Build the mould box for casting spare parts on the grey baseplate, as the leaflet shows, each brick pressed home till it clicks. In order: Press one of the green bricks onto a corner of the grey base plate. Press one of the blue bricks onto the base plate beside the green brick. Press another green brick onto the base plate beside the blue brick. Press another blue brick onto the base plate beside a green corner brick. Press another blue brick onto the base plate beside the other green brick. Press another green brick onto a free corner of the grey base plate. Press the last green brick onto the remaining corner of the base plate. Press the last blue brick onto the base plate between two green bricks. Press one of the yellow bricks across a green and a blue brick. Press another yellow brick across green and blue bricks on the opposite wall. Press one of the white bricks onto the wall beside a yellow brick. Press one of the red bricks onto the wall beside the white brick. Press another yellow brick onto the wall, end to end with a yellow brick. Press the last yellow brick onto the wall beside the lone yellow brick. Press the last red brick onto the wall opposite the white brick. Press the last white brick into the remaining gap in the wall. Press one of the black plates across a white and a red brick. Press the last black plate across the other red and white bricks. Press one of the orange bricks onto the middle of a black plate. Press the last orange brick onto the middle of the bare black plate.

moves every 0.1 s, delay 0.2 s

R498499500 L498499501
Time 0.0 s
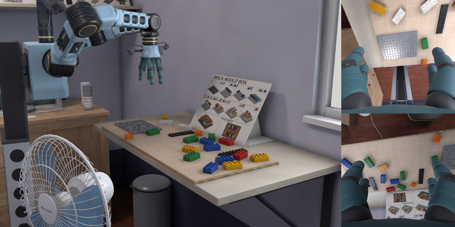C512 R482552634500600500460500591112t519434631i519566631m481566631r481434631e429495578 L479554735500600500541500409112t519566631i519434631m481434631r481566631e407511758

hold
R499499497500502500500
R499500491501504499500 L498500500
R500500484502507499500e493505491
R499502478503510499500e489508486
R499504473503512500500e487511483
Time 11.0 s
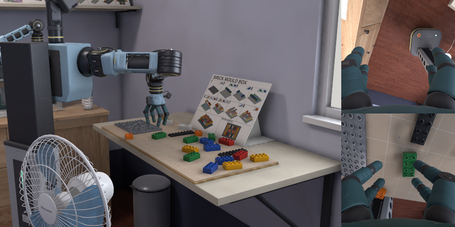C512 R487608680499600501569501427052t519466631i519534631m481534631r481466631e500535607 L329554766500600500583500445112t519566631i519434631m481434631r481566631e274533724

R503505493
hold
R500500499
hold
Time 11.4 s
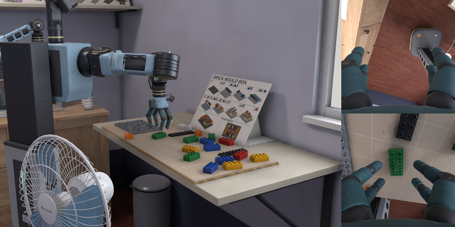C512 R489610677499600500569500427052t519466631i519534631m481534631r481466631e499536603 L329554766500600500583500445112t519566631i519434631m481434631r481566631e275533724

hold
R499509501t500505500i500495500m500495500r500505500
R498518504500499500500
R498523504i500495500m500495500r500505500
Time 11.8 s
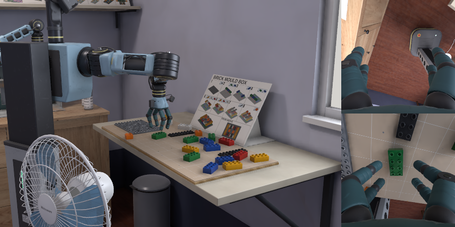C512 R489611677500600500569500427051t519466631i519534631m481534631r481466631e499536603 L329554766500600500583500445112t519566631i519434631m481434631r481566631e274533724

R499521502t500505500i500495500m500495500r500505500
R499516499t500505500i500495500m500495500r500505500
R499511498i500495500m500495500r500505500
R500506499t500504500i500495500m500495500r500505500
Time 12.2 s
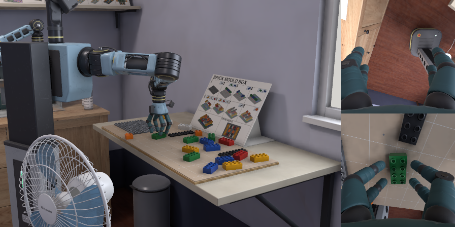C512 R488618678499600499569500428038t519473631i519528631m481528631r481472631e500537607 L329554766500600500583500445112t519566631i519434631m481434631r481566631e274533724

R500503499t500504500i500495500m500495500r500505500
Rt500504500i500495500m500495500r500505500
Rt500504500i500495500m500495500r500505500
Rt500504499i500493498m500493498r500508498
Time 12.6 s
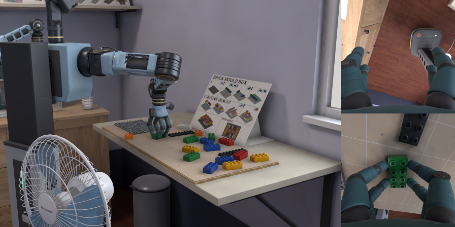C512 R488620678499600500569500428028t519478631i519522632m481522632r481478632e500537607 L329554766500600500583500445112t519566631i519434631m481434631r481566631e274533724

Rt500514495i500478491m500478491r500522491
R499495501500498500500t500523490i500465482m500465482r500535482
R498486505500494500500t500525489i500462479m500462479r500538479
R492479518500486500500t500524489i500463479r500537479
R485477536501476500500e510488538 Le501500500
R478480553500468500500
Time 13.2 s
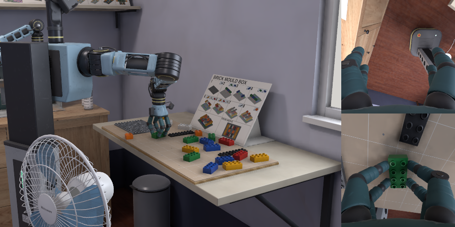C512 R488618679499600500572500431025t519480630i519521631m481521631r481480631e501537609 L329554766500600500583500445112t519566631i519434631m481434631r481566631e275533724

R474486566500462500500
R471491572500460500500
R469496575501458500500
R468498575502458500500
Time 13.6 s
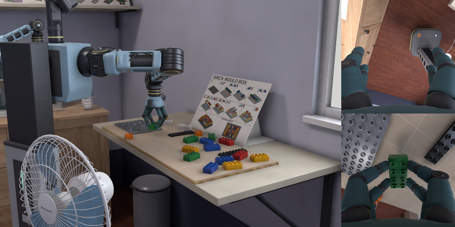C512 R481611697500600499593500463025t519480630i519521631m481521631r481480631e504532633 L329554766500600500583500445112t519566631i519434631m481434631r481566631e275533724

R468499575502458501500
R469501573502459501500
R471503569501461501500
R475505558502466500500
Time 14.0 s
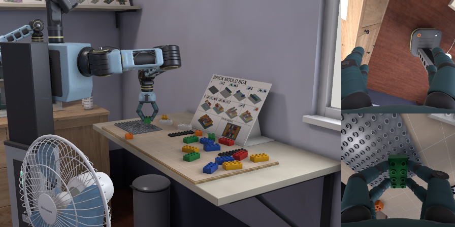C512 R471611724500600499599500512025t519480630i519521631m481521631r481480631e497533660 L329554766500600500583500445112t519566631i519434631m481434631r481566631e274533724

R481507543502474500500
R489507527502483500500
hold
R499502504
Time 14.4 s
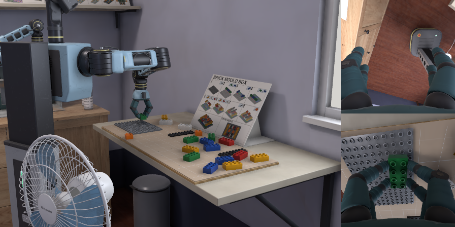C512 R463613743500600498588501548025t519480630i519521631m481521631r481480631e487537675 L328554766500600500583500445112t519566631i519434631m481434631r481566631e274533724

hold
hold
hold
R500504498501500499500
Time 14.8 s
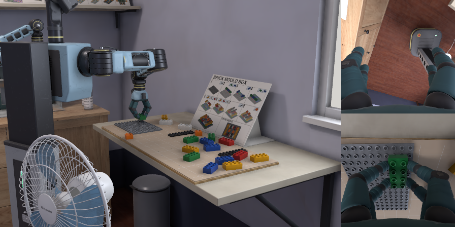C512 R462614746500600500585501552025t519480630i519521631m481521631r481480631e486537676 L328554766500600500583500445112t519566631i519434631m481434631r481566631e274533724

R500507498501500498500
R500509498
R500508498
R500507498
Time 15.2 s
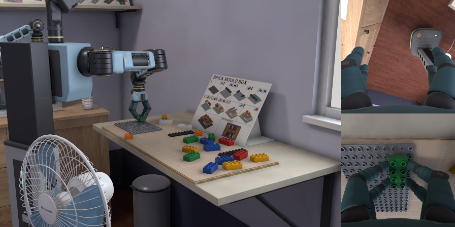C512 R462616745501600500585499552025t519480630i519521631m481521631r481480631e486538676 L328554766500600500583500445112t519566631i519434631m481434631r481566631e274533724

R500506499
R500507499
R500509499
R500512498e496503505
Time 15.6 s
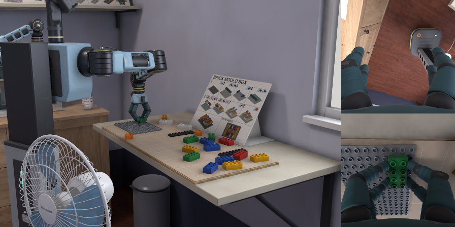C512 R462618745502600500585499552025t519480630i519521631m481521631r481480630e486539676 L328554766500600500583500445112t519566631i519434631m481434631r481566631e274533724

R500515498
R501516498
hold
hold
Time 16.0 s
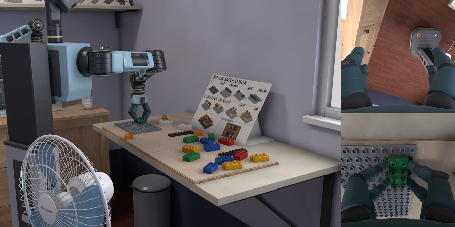C512 R462619745502600501585498552024t519480629i519521631m481521631r481480630e485539677 L328554765500600500583500445112t519566631i519434631m481434631r481566631e275533724

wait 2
R501506499t500512496i500479492m500479492r500519492
R501501499t500501500i500500501m500501500r500501500
R501500499t500498500i500502500m500502500r500498500
R501498498t500496500i500504500m500504500r500496500
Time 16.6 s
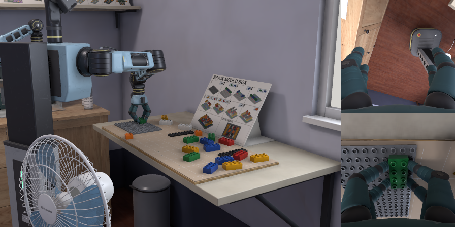C512 R462619745502600501585498552025t519480629i519521631m481522631r481480630e485539677 L328554765500600500583500445112t519566631i519434631m481434631r481566631e275533724

R501490497500501500500t500489500i500511499m500511500r500489500
R503479493500504500500t500486501i500512499m500512500r500487500
R511472479500509500500t500491501i500509500m500509500r500490501
R521472463500514500500i500504500m500504500
